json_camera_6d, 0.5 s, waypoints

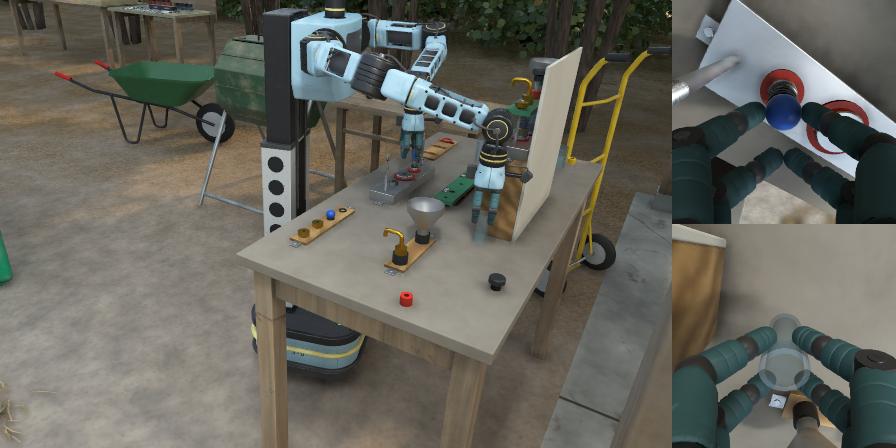R 351 -19 1277, -3 89 45, -29 43 -86, 10, tips 19 -12 130, 19 14 131, -19 16 130, -19 -14 131. L 228 -215 1658, -3 89 46, 4 46 -89, 23, tips 19 19 131, 19 -20 131, -19 -8 128, -19 8 127. Base. Camera 1481, 3 -89 -46
{"right": {"position": [0.351, -0.019, 1.277], "rotation": [0.956, 0.155, -0.249, -0.292, 0.428, -0.855], "gripper": 0.010, "thumb": [0.019, -0.012, 0.130], "index": [0.019, 0.014, 0.131], "middle": [-0.019, 0.016, 0.130], "ring": [-0.019, -0.014, 0.131]}, "left": {"position": [0.228, -0.215, 1.658], "rotation": [0.999, 0.006, 0.043, 0.036, 0.457, -0.889], "gripper": 0.023, "thumb": [0.019, 0.019, 0.131], "index": [0.019, -0.020, 0.131], "middle": [-0.019, -0.008, 0.128], "ring": [-0.019, 0.008, 0.127]}, "base": [0.000, 0.000, 0.000]}

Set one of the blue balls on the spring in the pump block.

{"right": {"position": [0.316, -0.127, 1.274], "rotation": [0.999, 0.005, 0.047, 0.040, 0.453, -0.891], "gripper": 0.000, "thumb": [0.019, -0.007, 0.128], "index": [0.019, 0.003, 0.126], "middle": [-0.019, 0.005, 0.126], "ring": [-0.019, -0.002, 0.126]}, "left": {"position": [0.228, -0.217, 1.657], "rotation": [0.999, 0.006, 0.044, 0.036, 0.457, -0.889], "gripper": 0.031, "thumb": [0.019, 0.023, 0.131], "index": [0.019, -0.023, 0.131], "middle": [-0.019, -0.022, 0.131], "ring": [-0.019, 0.021, 0.131]}, "base": [0.000, 0.000, 0.000]}
